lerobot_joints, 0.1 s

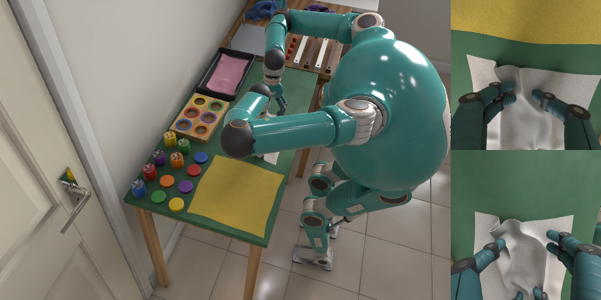R joints 98 39 -68 122 82 -96 -78, 355 -15 37, -1 1 -100, -100 -1 1, 66, tips 0 -42 146, 12 41 147, -12 42 146. L joints 111 67 -93 134 -96 72 92, 360 145 15, -1 0 -100, 100 0 -1, 25, tips 0 17 141, 12 -26 145, -12 -23 144. Torso joints 387. Base. Camera 181 1010 1009, 21 -62 -76, -94 -33 1
{"right_j1.pos": 98.4, "right_j2.pos": 39.5, "right_j3.pos": -67.9, "right_j4.pos": 122.2, "right_j5.pos": 81.7, "right_j6.pos": -95.5, "right_j7.pos": -77.8, "right_grip.pos": 53, "right_thumb_x.pos": 0.0, "right_thumb_y.pos": -42.1, "right_thumb_z.pos": 145.7, "right_index_x.pos": 11.5, "right_index_y.pos": 41.0, "right_index_z.pos": 146.5, "right_middle_x.pos": -11.5, "right_middle_y.pos": 41.6, "right_middle_z.pos": 146.4, "left_j1.pos": 111.0, "left_j2.pos": 67.1, "left_j3.pos": -92.9, "left_j4.pos": 134.2, "left_j5.pos": -96.1, "left_j6.pos": 71.8, "left_j7.pos": 92.2, "left_grip.pos": 20, "left_thumb_x.pos": 0.0, "left_thumb_y.pos": 17.4, "left_thumb_z.pos": 141.0, "left_index_x.pos": 11.5, "left_index_y.pos": -25.9, "left_index_z.pos": 144.6, "left_middle_x.pos": -11.5, "left_middle_y.pos": -22.7, "left_middle_z.pos": 144.3, "t1.pos": 386.9, "forward.pos": 0.0, "left.pos": 0.0, "turn_left.pos": 0.0}

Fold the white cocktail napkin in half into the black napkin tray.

{"right_j1.pos": 98.4, "right_j2.pos": 39.5, "right_j3.pos": -67.8, "right_j4.pos": 121.8, "right_j5.pos": 81.7, "right_j6.pos": -95.5, "right_j7.pos": -78.2, "right_grip.pos": 53, "right_thumb_x.pos": 0.0, "right_thumb_y.pos": -42.2, "right_thumb_z.pos": 145.3, "right_index_x.pos": 11.5, "right_index_y.pos": 40.9, "right_index_z.pos": 146.5, "right_middle_x.pos": -11.5, "right_middle_y.pos": 41.5, "right_middle_z.pos": 146.6, "left_j1.pos": 110.9, "left_j2.pos": 67.0, "left_j3.pos": -93.1, "left_j4.pos": 134.4, "left_j5.pos": -96.8, "left_j6.pos": 71.7, "left_j7.pos": 92.4, "left_grip.pos": 18, "left_thumb_x.pos": 0.0, "left_thumb_y.pos": 24.7, "left_thumb_z.pos": 143.7, "left_index_x.pos": 11.5, "left_index_y.pos": -25.0, "left_index_z.pos": 144.9, "left_middle_x.pos": -11.5, "left_middle_y.pos": -24.9, "left_middle_z.pos": 145.3, "t1.pos": 386.9, "forward.pos": 0.1, "left.pos": 0.1, "turn_left.pos": 0.0}
